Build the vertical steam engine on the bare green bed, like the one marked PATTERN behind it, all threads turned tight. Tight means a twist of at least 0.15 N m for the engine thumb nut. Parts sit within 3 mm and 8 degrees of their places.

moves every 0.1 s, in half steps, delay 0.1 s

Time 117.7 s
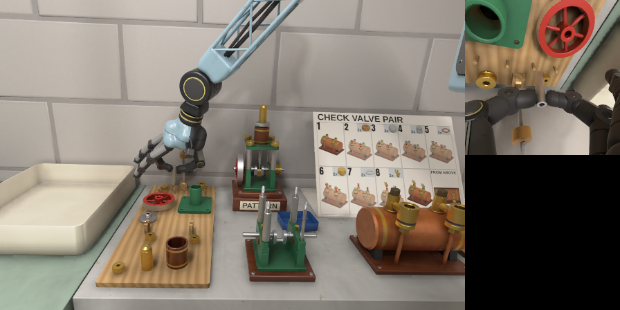C517 R467572440468591527407476471009t500481658i530596676m500513659r470598675e561431374

R568452432500492500500t500505497m500493497r500497501e545406483
R574460422500490500500e536404476
R575464419497488499500
R575464419497490499500
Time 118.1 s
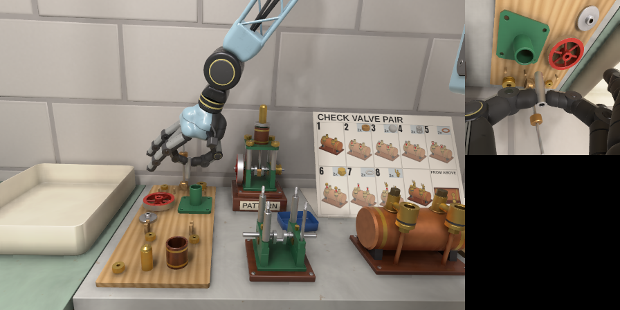C517 R481562425466590526410476465008t500481657i530595676m500513659r470595676e568410368

R575464421499490498500
R570466423499490498500
R561470428497490499500
R559476435497492499500
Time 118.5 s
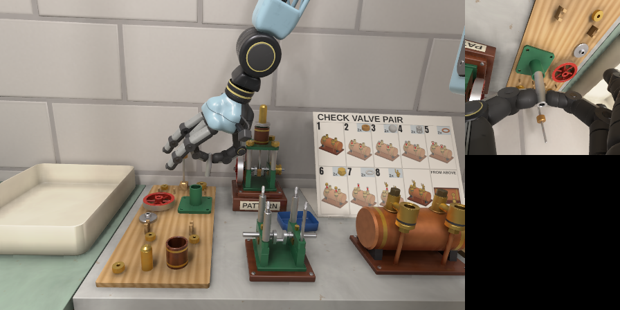C517 R495555410464590523412476458008t500481657i530595676m500513659r470595676e563391357

R564474431499492498500e461436443
R565468422499490498500e478436446
R573466420499490498500e501440451
R579466420499490498500
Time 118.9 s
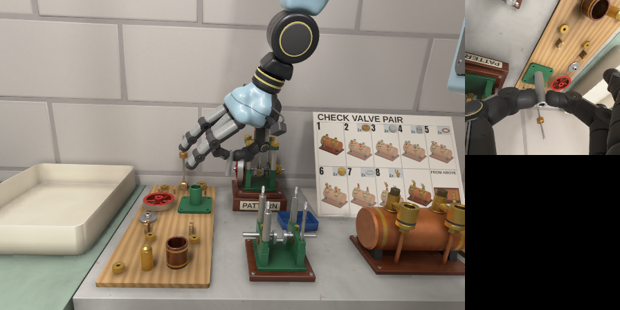C517 R509548395463590521415476453008t500481657i530595676m500513659r470595676e557377345

R577466419499490498500
R572464418497490499500
R573466420497490499500
R575466421497490499500
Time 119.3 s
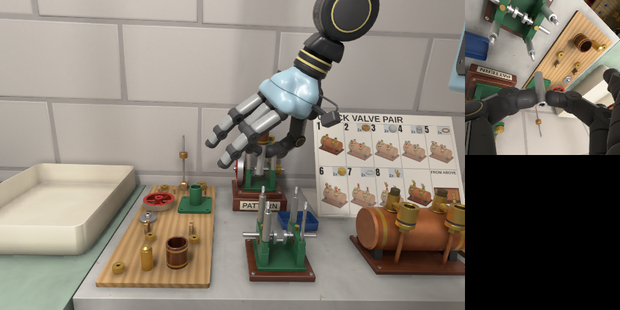C517 R524540379462590519419476447008t500481657i530595676m500513659r470595676e562366336

R572470422499490498500
R567476426500490500500
R549504449498492501500
R526534475
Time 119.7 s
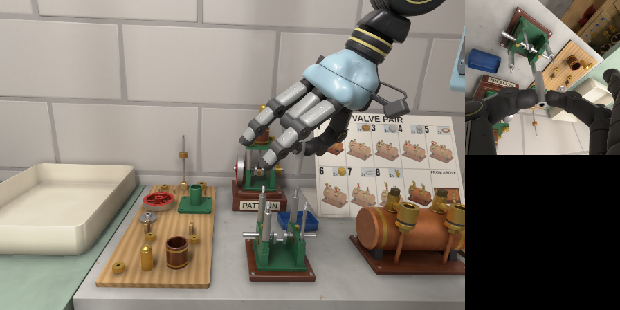C517 R537536365460590517422477442008t500481657i530595676m500513659r470595676e568360330

R508552493
R500550500499500498500
R499532498
R502512499
